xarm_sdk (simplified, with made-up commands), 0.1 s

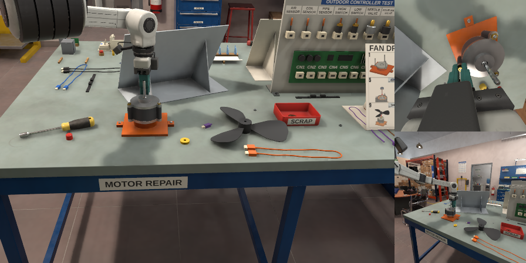R 864 -16 988, -1 0 -100, -100 -8 1, 9. Base. Camera -211 -298 1479, 86 8 -51, 11 -99 4
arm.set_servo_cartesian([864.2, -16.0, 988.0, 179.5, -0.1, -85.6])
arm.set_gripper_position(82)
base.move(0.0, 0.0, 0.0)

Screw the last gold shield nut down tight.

arm.set_servo_cartesian([865.1, -16.5, 987.6, 179.9, -0.4, -96.2])
arm.set_gripper_position(172)
base.move(-0.1, 0.0, 0.0)
